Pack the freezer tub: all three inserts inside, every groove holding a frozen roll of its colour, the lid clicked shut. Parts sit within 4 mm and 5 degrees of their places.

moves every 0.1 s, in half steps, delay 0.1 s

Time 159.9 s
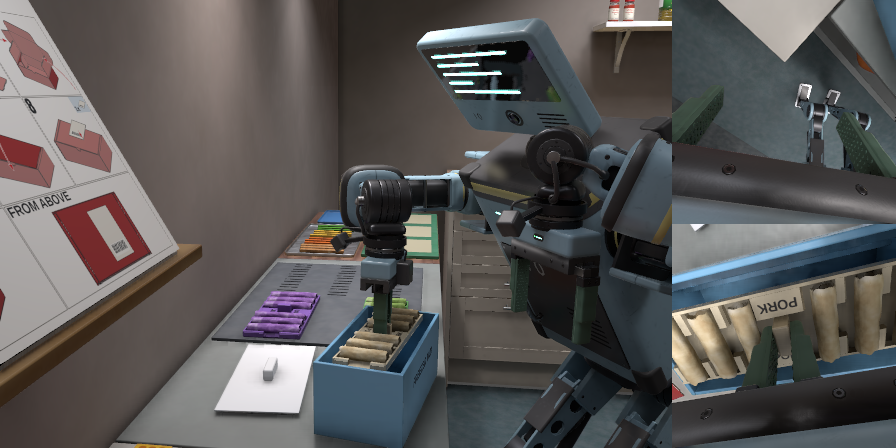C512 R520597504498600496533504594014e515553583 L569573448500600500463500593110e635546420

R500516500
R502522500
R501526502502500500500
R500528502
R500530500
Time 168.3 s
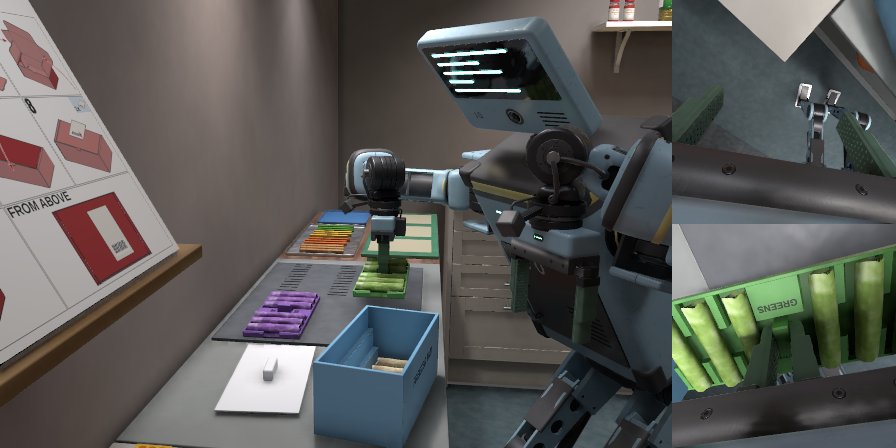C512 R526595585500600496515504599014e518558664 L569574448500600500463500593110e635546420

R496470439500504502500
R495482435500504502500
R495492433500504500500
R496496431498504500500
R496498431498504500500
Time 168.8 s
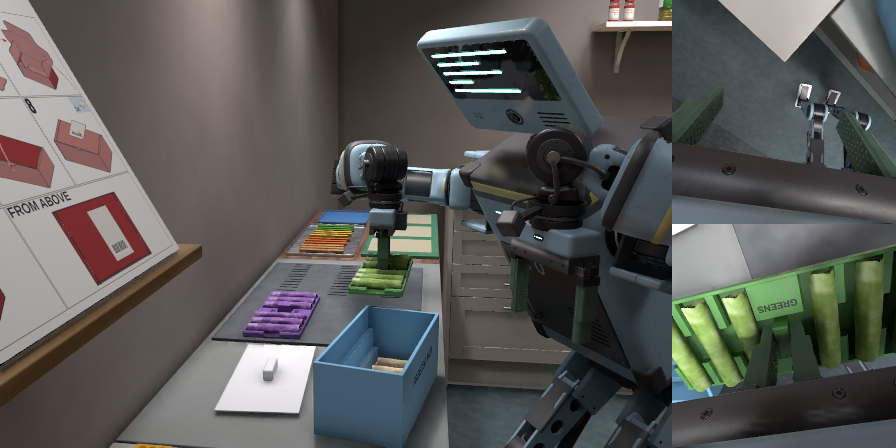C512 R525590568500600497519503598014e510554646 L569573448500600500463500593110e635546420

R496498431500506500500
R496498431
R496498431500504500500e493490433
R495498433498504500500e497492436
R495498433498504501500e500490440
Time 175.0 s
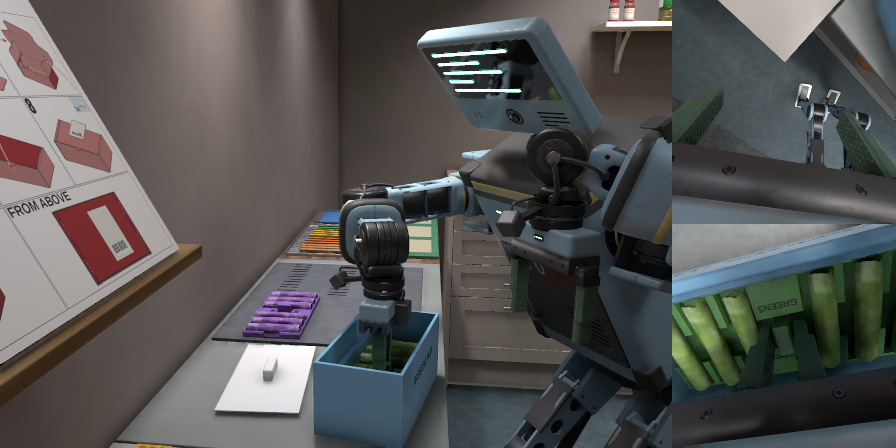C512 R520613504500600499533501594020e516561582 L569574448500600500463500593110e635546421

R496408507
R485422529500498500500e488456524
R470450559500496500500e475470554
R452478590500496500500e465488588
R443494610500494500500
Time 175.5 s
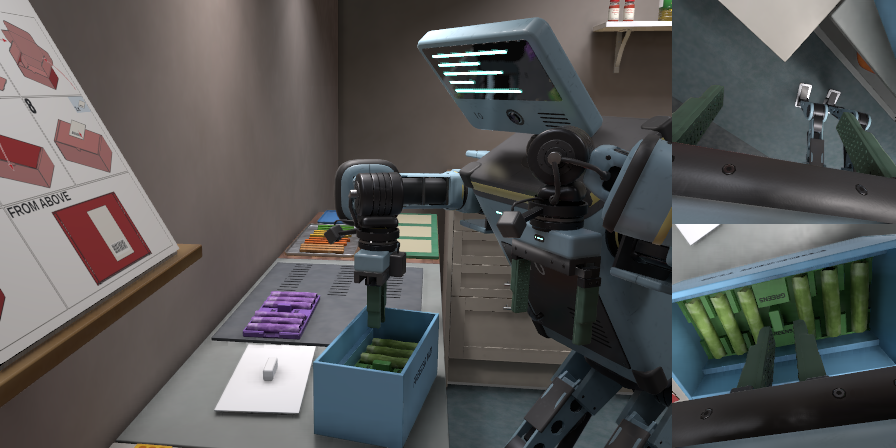C512 R517594510500600499532501595020e513551588 L569574448500600500463500593110e635546420

R441502620502492499500
R441502622502492499500
R439500621500494500500
R438500623500494500500e497506618
R438500623502492500500e505502610
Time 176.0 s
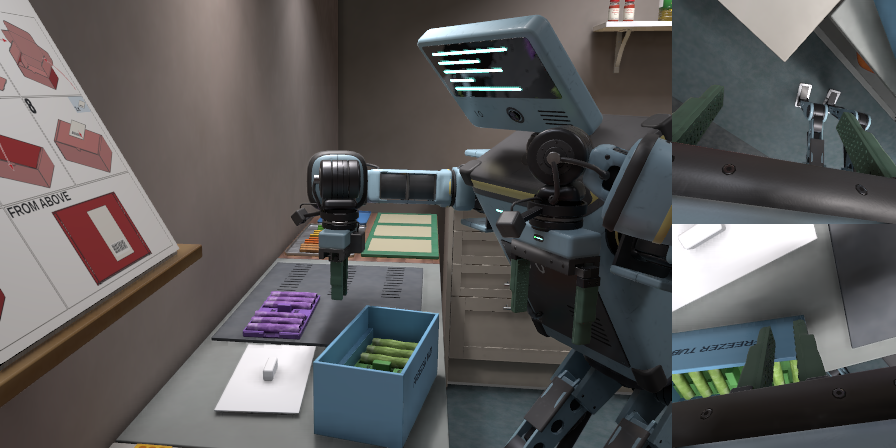C512 R501593542500600499526501597020e506553619 L569574448500600500463500593110e635545421

R439500621502492499500e513502604
R439500619502494499500e519502595
R439500621502494500500e524502590
R439500621502492500500e529504587
R441502620502492500500e530504575
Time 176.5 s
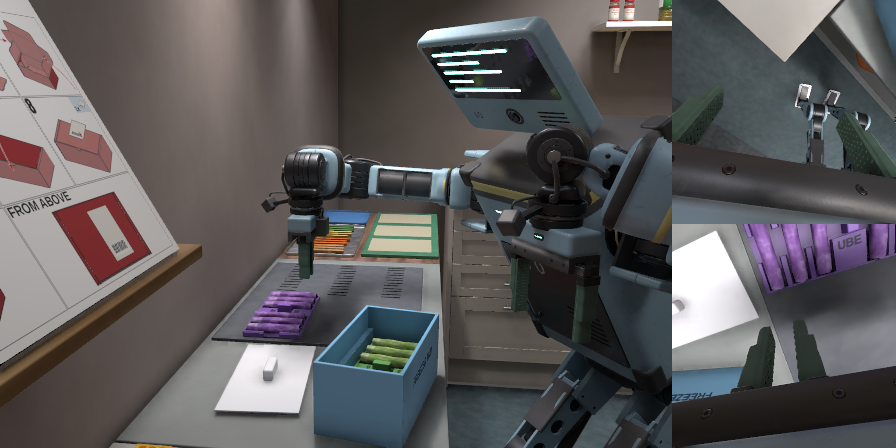C512 R484593575500600499519501598020e510554647 L569573448499600500463500593110e635546420

R449510603500494500500e527504560
R460526581500496500500
R476560548
R489582520
R497576505
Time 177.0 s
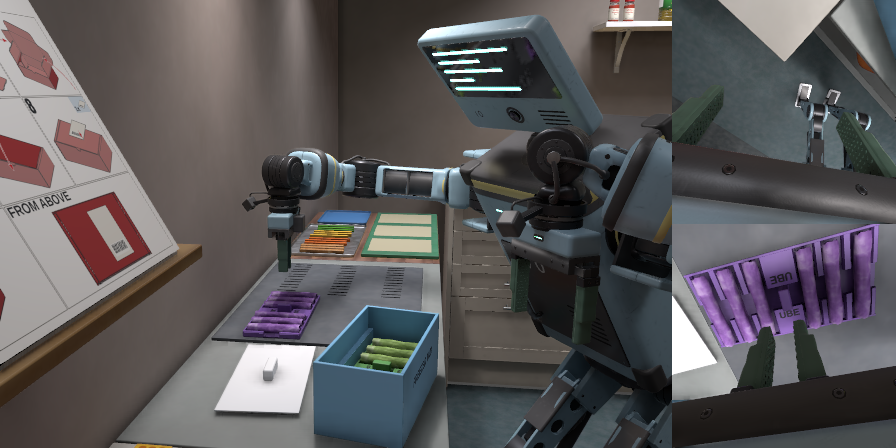C512 R472600600500600499514501599020e517557662 L569574448500600500463500593110e635545421

R500554500
R500526498
hold
R500500500
hold
hold
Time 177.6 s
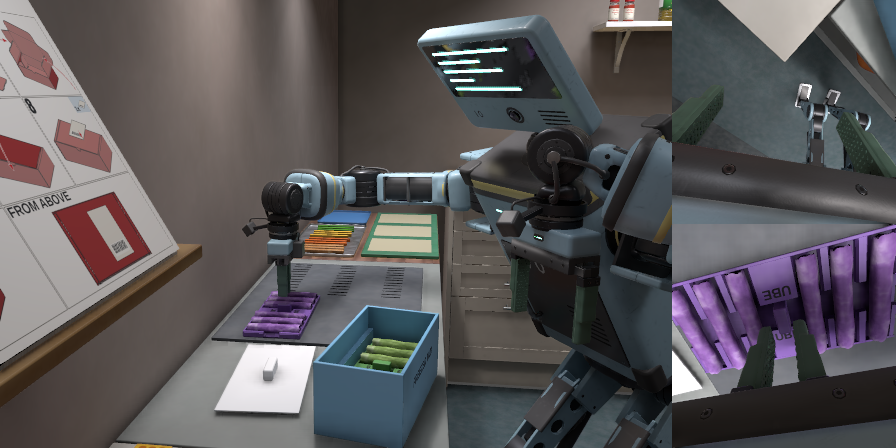C512 R472612601500600499514501599020e518562663 L569573448500600500463500593110e635545421

R499508498500498500500
R499518498
R499534498
R500544500e500510500
R500538500
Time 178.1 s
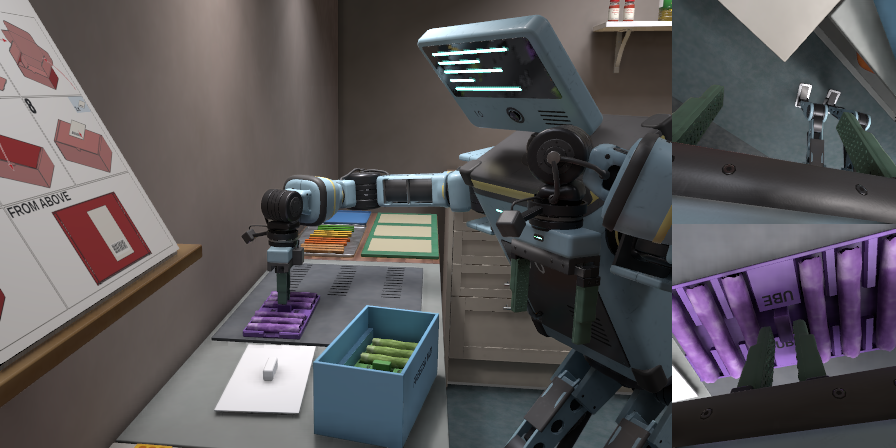C512 R471617600500600500513500599020e518564663 L569574448500600500463500593110e635545421

R500522500
R502512499
hold
R500500500
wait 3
R500500500500500500497
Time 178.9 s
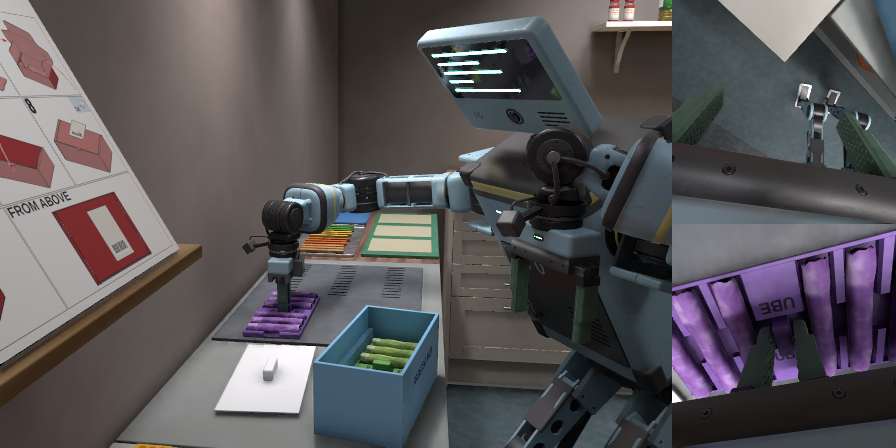C512 R471622600500600499514501599020e518565663 L569573448500600500463500593110e635546421

hold
hold
R500500500500500500497
hold
R500500500500500500497
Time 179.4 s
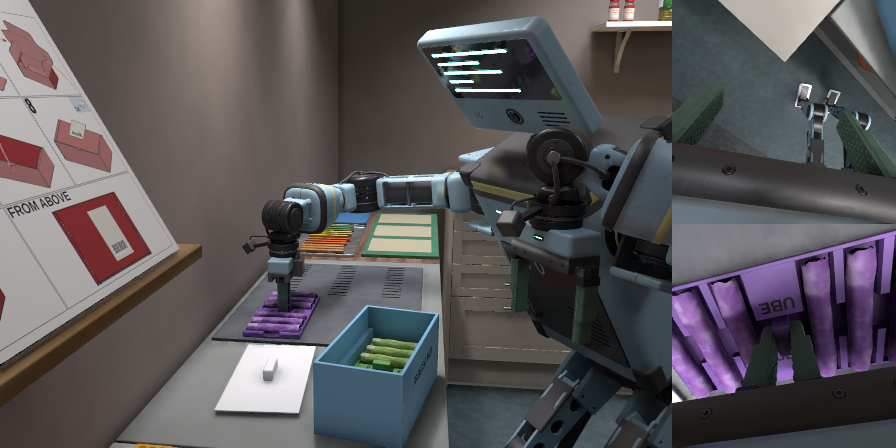C512 R471622600500600499514501599014e518565663 L569573448500600500463500593110e635546421

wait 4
R500494500
R500488500498500500500
R500472500498500501500
R500458498498500501500
R504446493496500501500
R505442487
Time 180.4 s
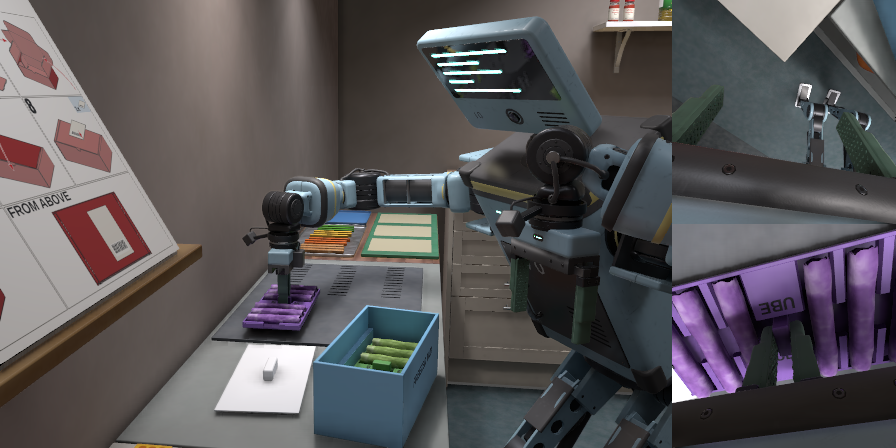C512 R472616600500600498514502599014e518564663 L569573448500600500463500593110e635546421

R512442476498502500500
R516442465
R520446457500502500500e487476478
R523452454500504500500e486476474
R525454453
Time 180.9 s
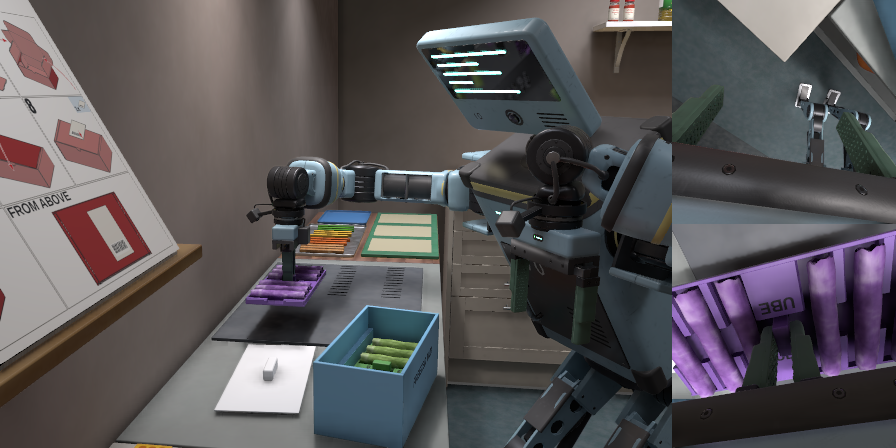C512 R476602591500600496515504599014e516559660 L569574448500600500463500593110e635546421

R524454450500502502500
R524462450500502500500
R526466451498504500500
R526474451
R526480451500502500500
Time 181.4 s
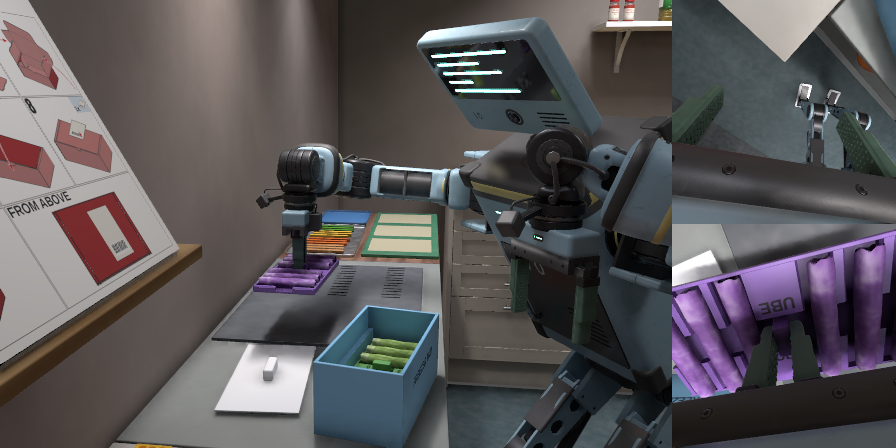C512 R483592578499600496518504598014e512555651 L569574448500600500463500593110e635546420

R526488451500502500500
R526492449500502500500e489490460
R526496449500502500500e489490458
R527496447500504500500e491490459
R527496445
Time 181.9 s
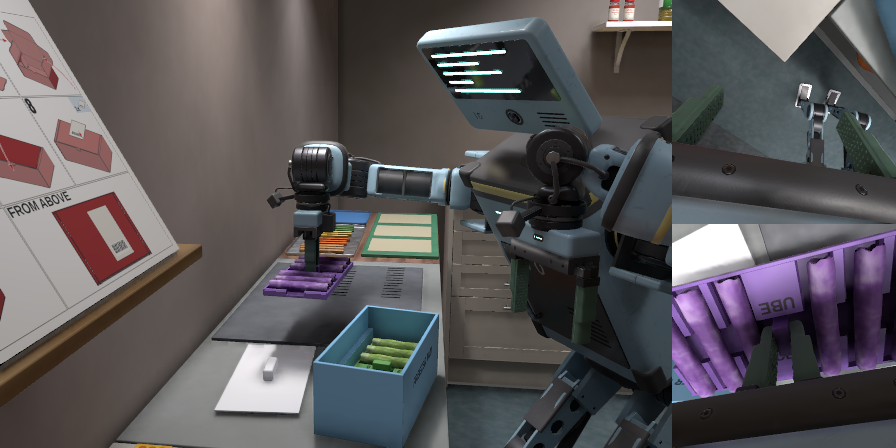C512 R490590564499600496521504598014e509553641 L569574448500600500463500593110e635546420

R528496443498502500500
R530500443500504500500
R530496441
R533496440500502500500
R533496438498504500500
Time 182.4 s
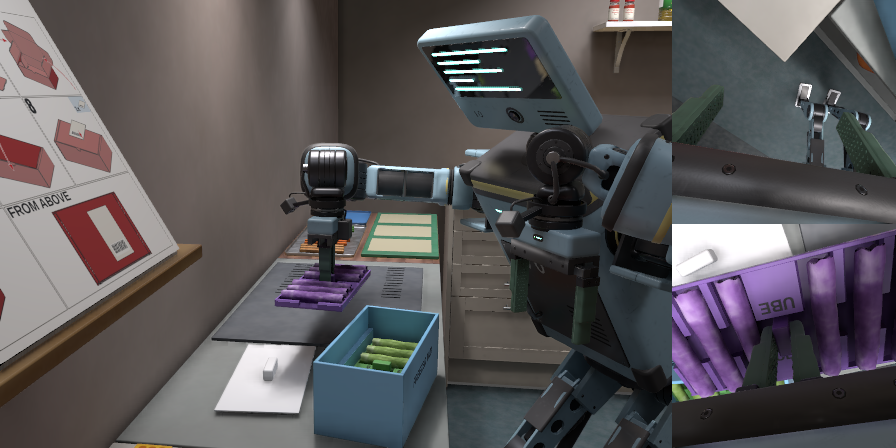C512 R498590548499600496524504597014e507552627 L569574448500600500463500593110e635545421

R531496437
R531496439500504502500e503492445
R531496439e505486442
R533496438500504500500e508490438
R533496438e510496439
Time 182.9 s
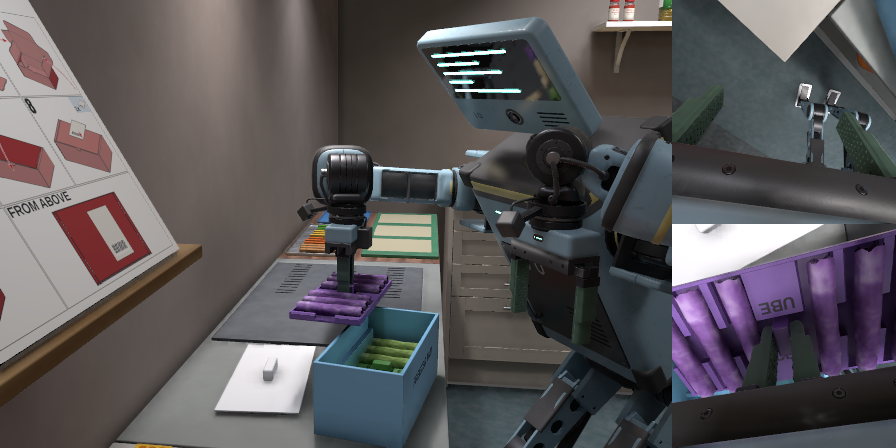C512 R506590531499600496527504596014e507551612 L569573448500600500463500593110e635546420

R533498440500504500500e512498439
R531496439e516492442
R531496439498502500500e518492441
R530496441498504500500e520494441
R529498445500504500500e521498443
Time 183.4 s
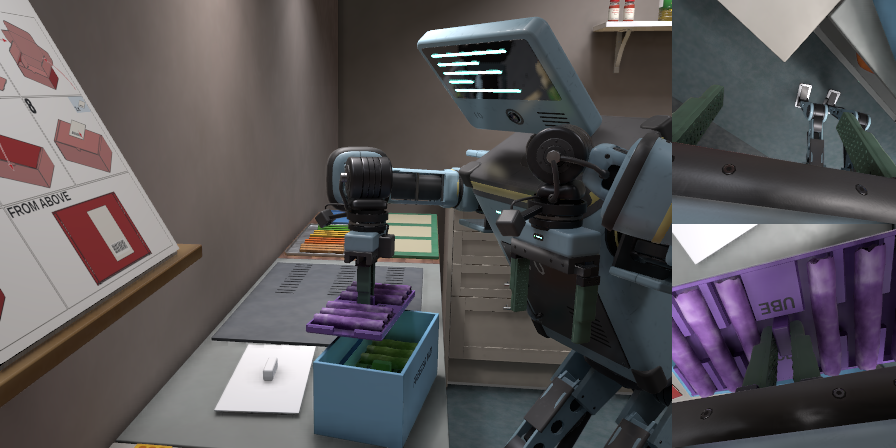C512 R515590515499600496531504595014e511549595 L569573448500600500463500593110e635546420

R525496453e521490456
R519496463
R512496476500502500500
R507498487
R504496493
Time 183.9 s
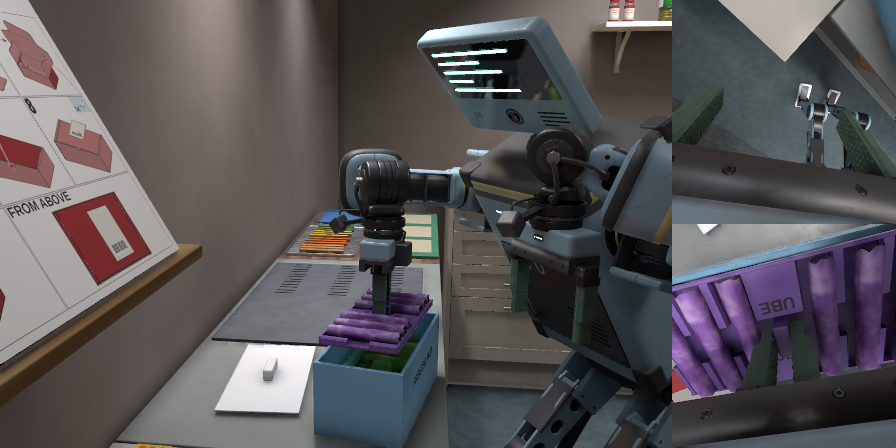C512 R520590504499600497533504594014e516548583 L569574448500600500463500593110e635546421

hold
hold
hold
R501502502
R501506502
R500514500
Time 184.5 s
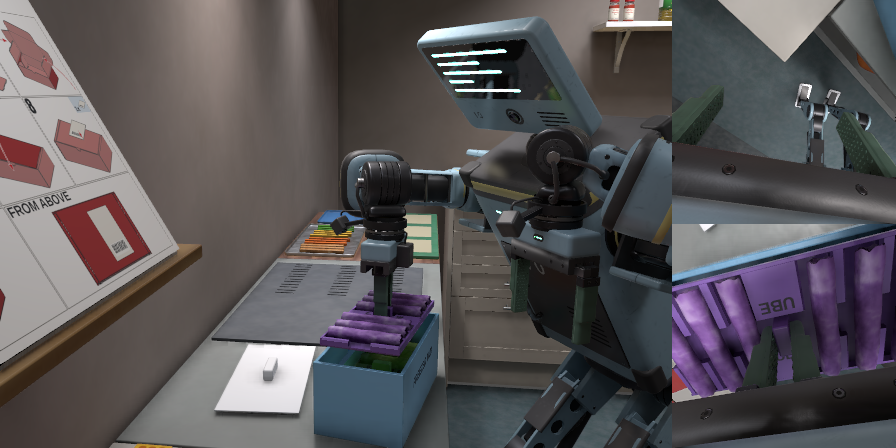C512 R521590504499600496533504594014e516548582 L569574448500600500463500593110e635546421

R500518500
R500522500
R500520500
R500514500
R500508500
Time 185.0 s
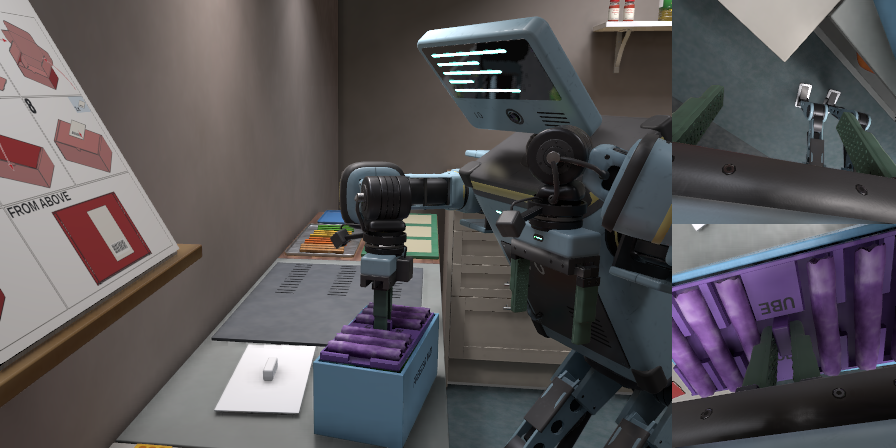C512 R520596504499600496533504594014e516552583 L569574448500600500463500593110e635546421

hold
hold
hold
R502500500
R500506500
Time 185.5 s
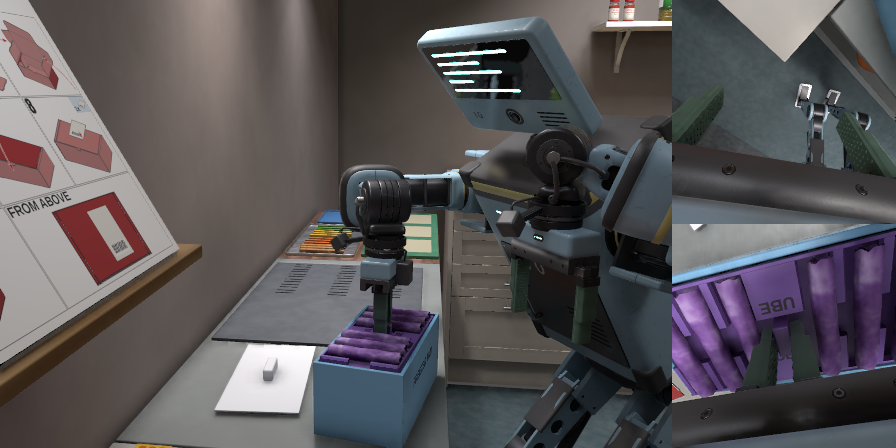C512 R520597504499600496533504594014e515552583 L569574448500600500463500593110e635546421

R500514500502500499500
R500518500
R502522499502500499500
R500520500
R500514500502500500500
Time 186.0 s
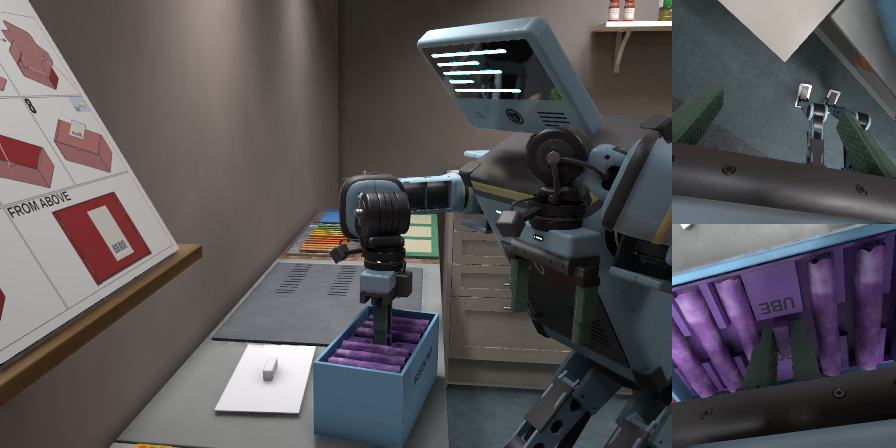C512 R520603503500600498533502594014e516555582 L569574448500600500463500593110e635546421

R500508500
R502504500502500500500
R502502500
hold
hold
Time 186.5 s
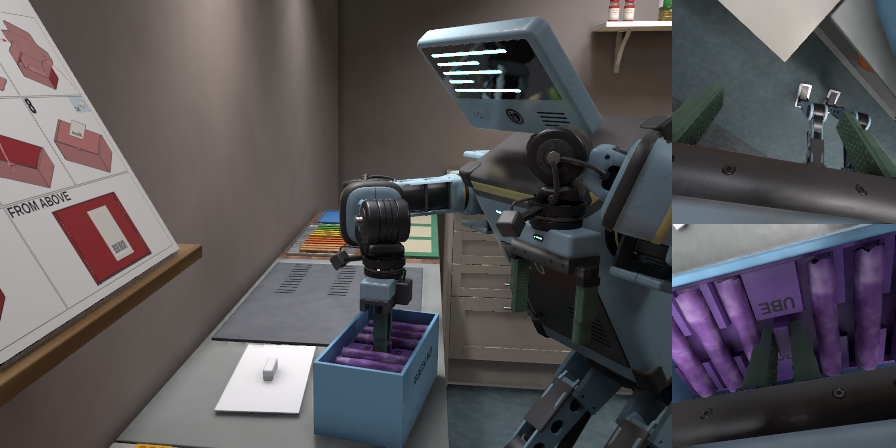C512 R520605504500600499533501594014e516557581 L569574448500600500463500593110e635546421

hold
R500500500500500500506
hold
hold
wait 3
R500490500
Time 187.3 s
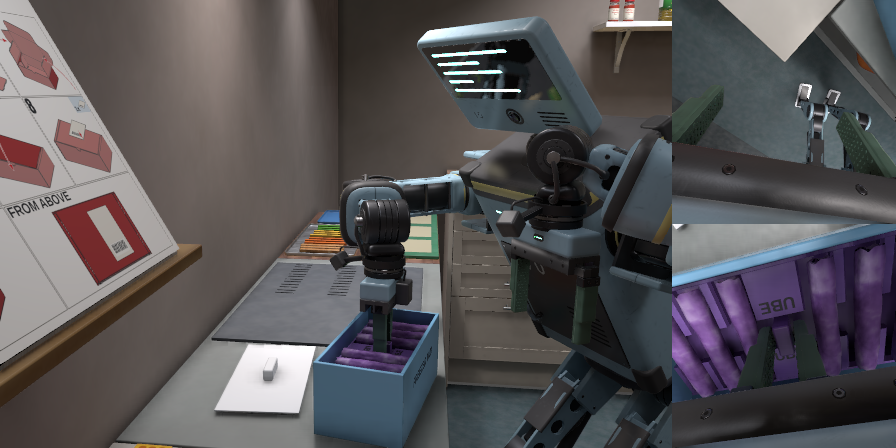C512 R520605504500600500533500594020e516557581 L569574448500600500463500593110e635546421

R500476500
R500458500
R500448498e503464497
R500454498e504468501
R500468500
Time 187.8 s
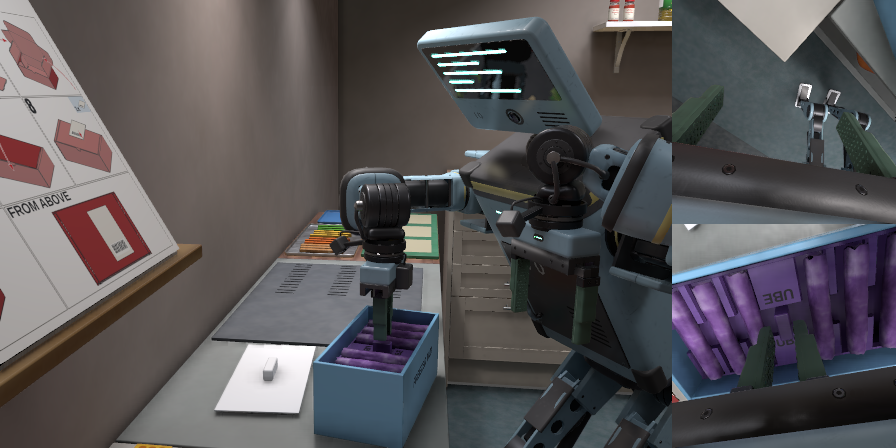C512 R520597503500600499533501594020e516552581 L569574448500600500463500593110e635546420

R500484500
hold
hold
hold
R484500508500498500540
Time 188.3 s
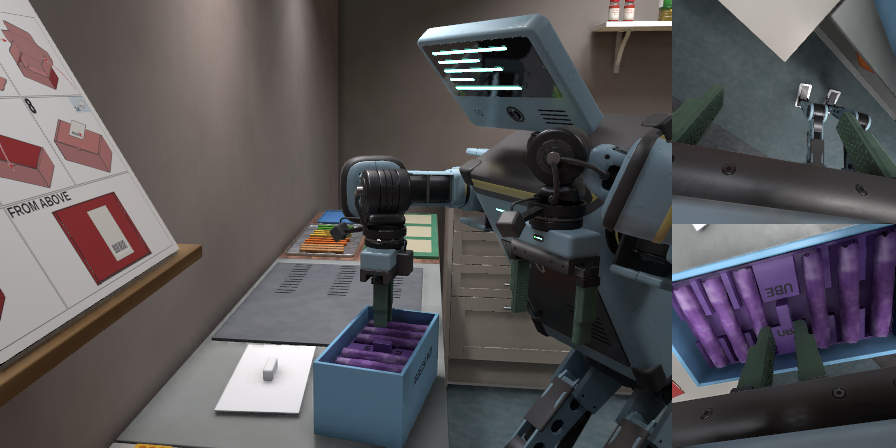C512 R521593503500600500533500594020e517549580 L569574448500600500463500593110e635545421

R461500518500494500540
R429502531500490500540
R404502541500486500539
R388502550500482500500
R381500552500480500500
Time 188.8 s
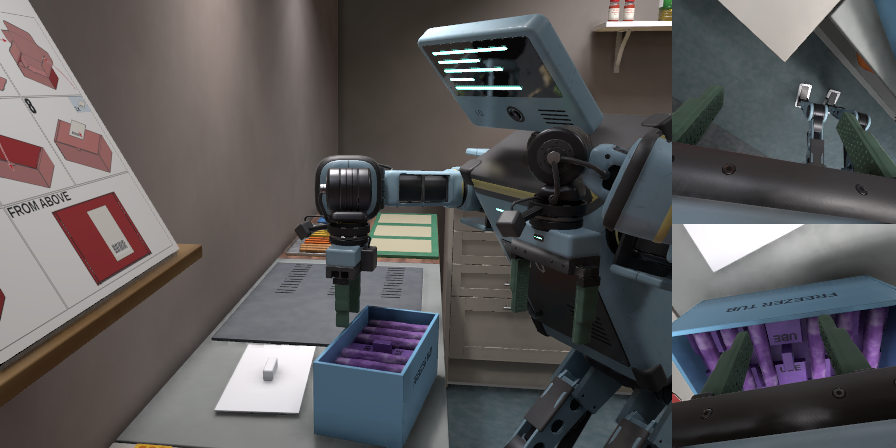C512 R503593511500600499524501597071e514550586 L569573448500600500463500593110e636545421

R379500552500482500500
R386504549502482500500
R406520540502484500500
R432538527500488500500
R464568514
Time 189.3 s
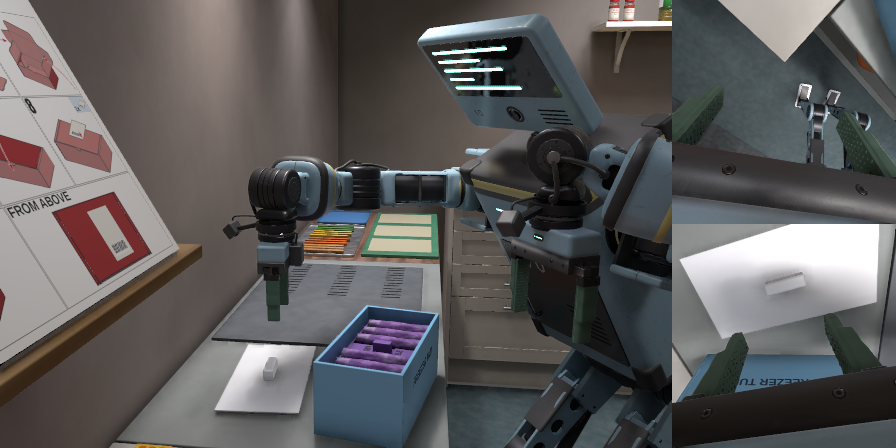C512 R474596523501600500509500600074e512551590 L569573448500600500463500593110e636545421

R488590506e496540509
R498580501
R500550500
R502522499
hold
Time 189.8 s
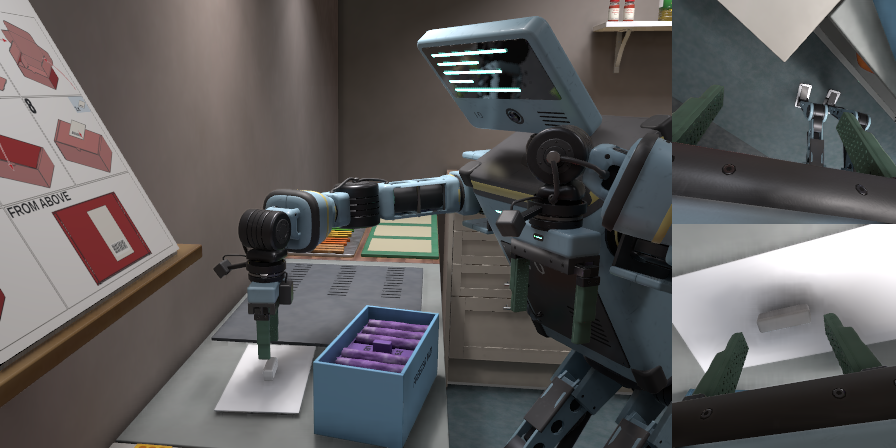C512 R471613525501600499507501600074e512559591 L569573448500600500463500593110e635546421

hold
hold
R500510498
R500522498
R500538498
R500546500
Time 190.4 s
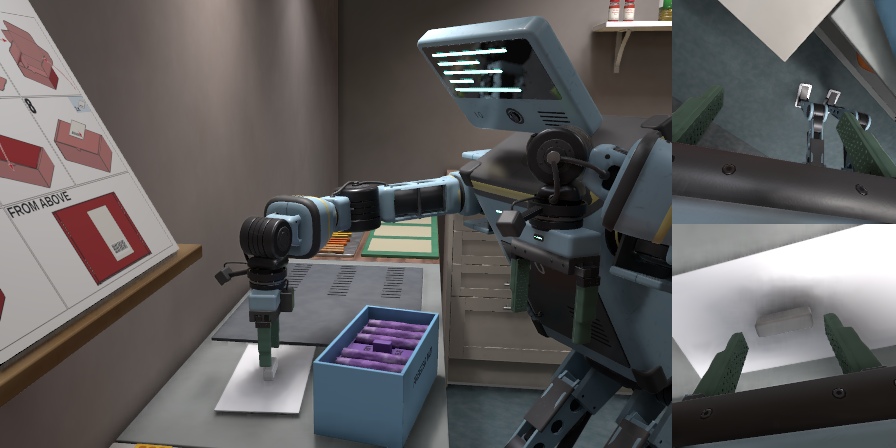C512 R471617525501600499507501600074e512561591 L569573448500600500463500593110e635546421

R502540500
R500526500
R500512500
hold
hold
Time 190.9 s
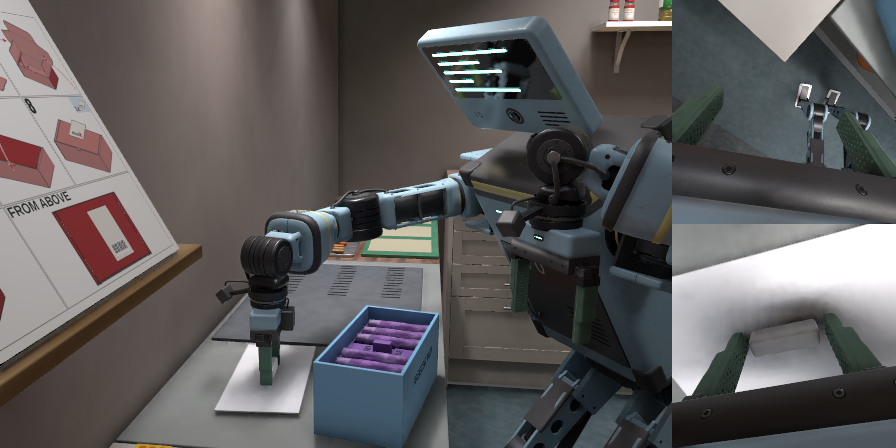C512 R471624524501600499507501600074e513566590 L569573448500600500463500593110e635546421

R500500502500500502492
hold
R500502500500500500492
R500500498500500498492
R500500498500500500492
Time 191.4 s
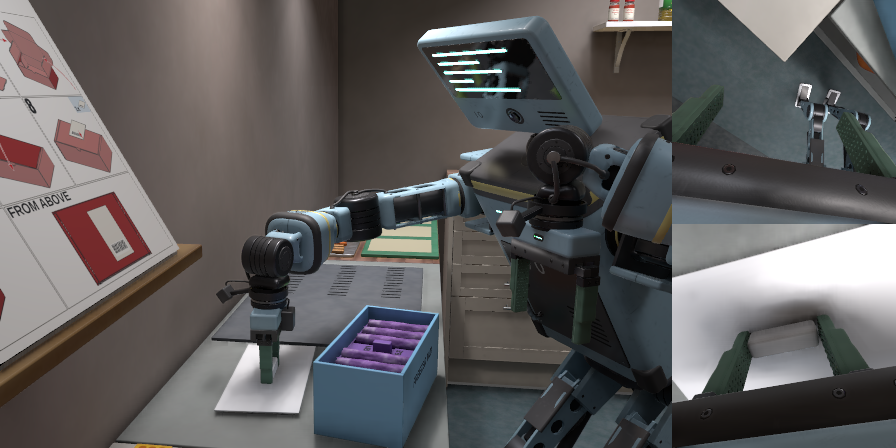C512 R471625525500600499507501600060e512566591 L569573448500600500463500593110e635546421

hold
hold
R500500500500500500492
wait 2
R500482500
R500460500
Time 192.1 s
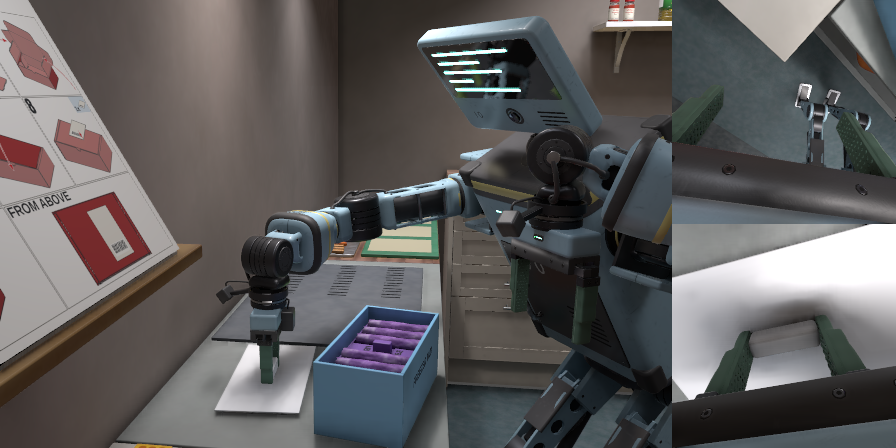C512 R471625525500600499507501600059e512566591 L569573448500600500463500593110e635546421

R498426500
R498402500e496446499
R500390500e500438500
R500396500e504444493
R502420499e506458493
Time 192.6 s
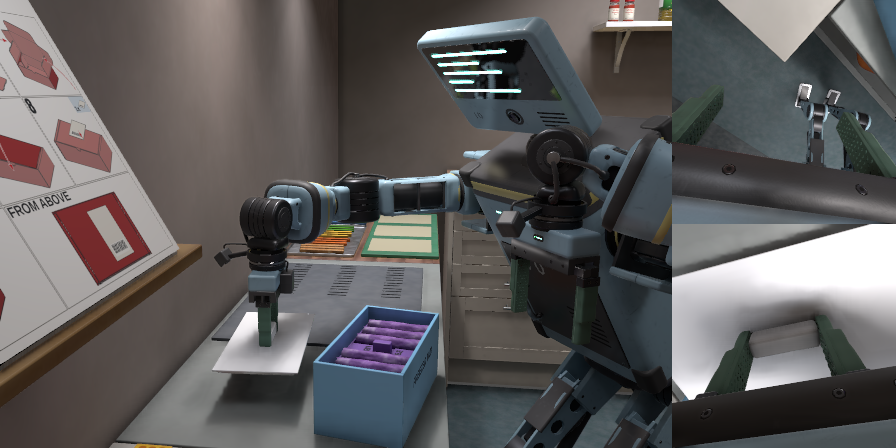C512 R471604525500600499507501600059e512555591 L569573448500600500463500593110e635546421

R509452496500502500500e503476497
R530476486500506500500e500488500
R555492476500508500500e498498508
R584498464500512500500e498502508
R607500455500516500500e501504494
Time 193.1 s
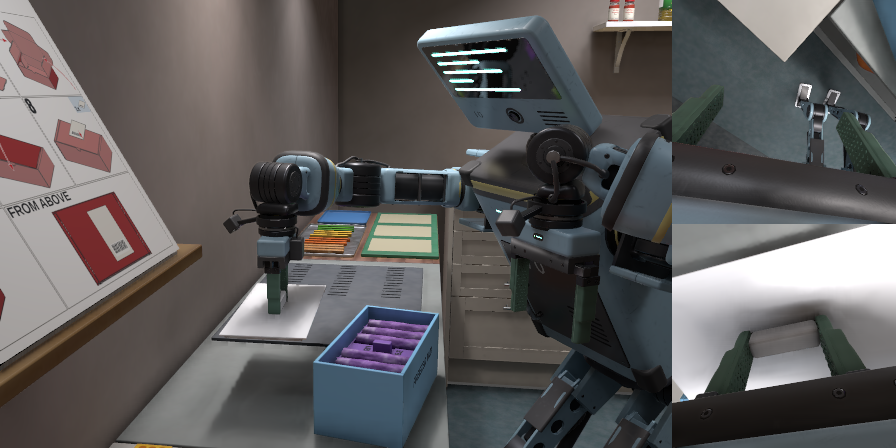C512 R478592522500600499511501599059e512549591 L569573448500600500463500593110e635546421

R619496450500518500500e508498485
R619498450499518498500
R612500452499518498500
R603498456500516498500
R578500467500512500500
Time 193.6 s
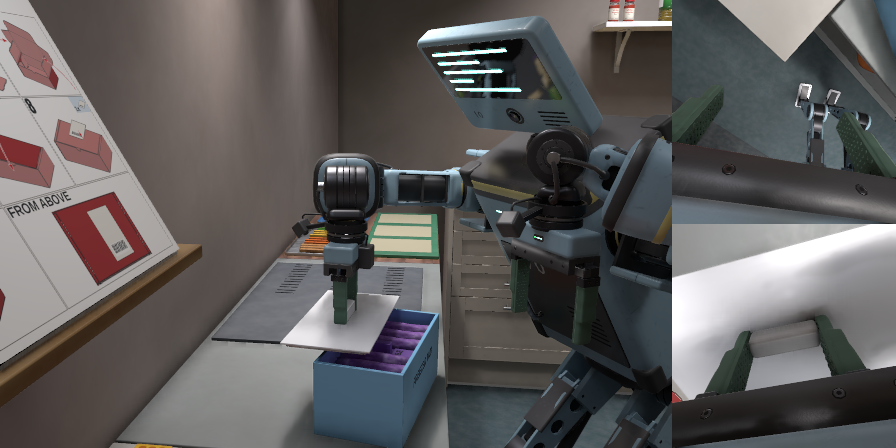C512 R508592509500600499527501596059e514550586 L569574448500600500463500593110e635546420

R550500479500508500500
R523500491
hold
hold
hold
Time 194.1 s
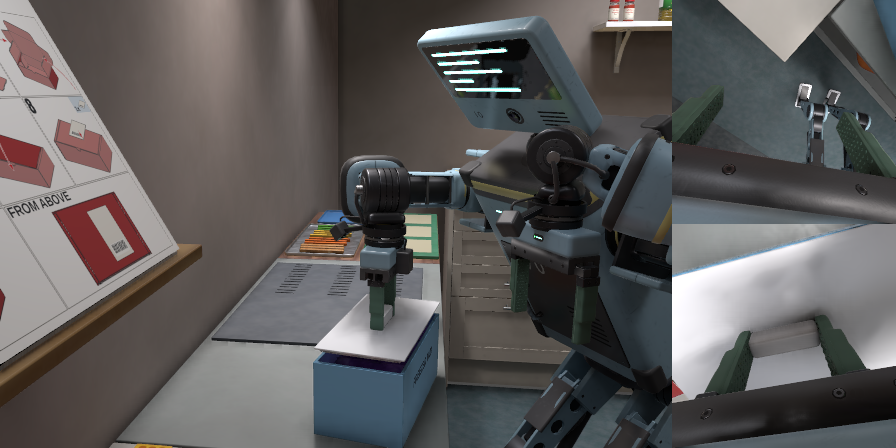C512 R520592504500600500533500594059e517550581 L569573448500600500463500593110e635546421

hold
R500502500
R500504500
R500510500
R500514500
R500516500
R500514500
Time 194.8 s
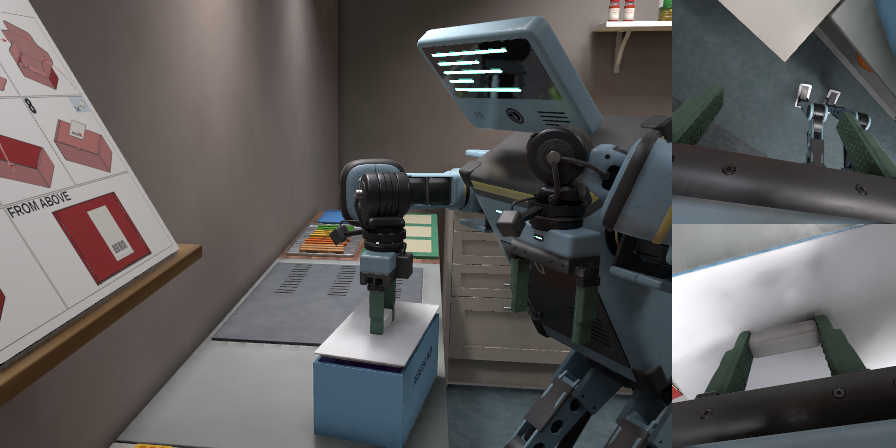C512 R520595504500600500533500594059e517551581 L569573448500600500463500593110e635546420

R500510500
R500508500
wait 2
R500506500
R500510500
R500516500
R502522500e497506503
